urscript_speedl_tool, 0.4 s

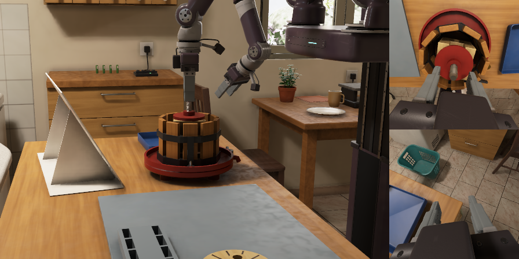R 114 301 1901, -50 73 47, 67 -1 74, 54. L -14 238 1447, 0 100 -1, -5 1 100, 52. Base. Camera 465, 0 23 97, 100 -1 0

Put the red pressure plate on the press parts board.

speedl(in_tool([0.000, 0.000, 0.000, 0.00, 0.00, 0.00]), a=5) # right
rq_move(109) # right
speedl(in_tool([0.000, -0.001, 0.045, 0.00, 0.00, 0.00]), a=5) # left
rq_move(115) # left
set_base([0.000, 0.000, 0.000])
